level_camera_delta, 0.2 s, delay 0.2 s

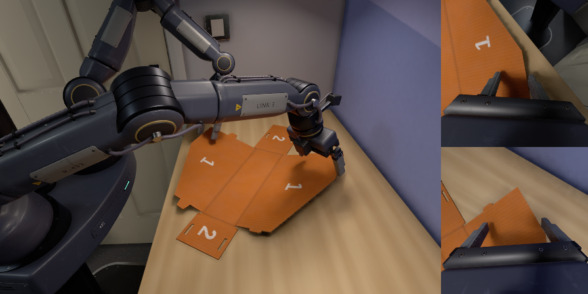R 228 414 557, 38 90 21, 55 -4 -84, 110. L -77 414 750, -30 90 -30, -70 1 72, 57. Base. Camera 477, -4 53 85, 100 8 0

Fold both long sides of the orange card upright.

R517541491510500508500 L483538511485500484498 B500500500
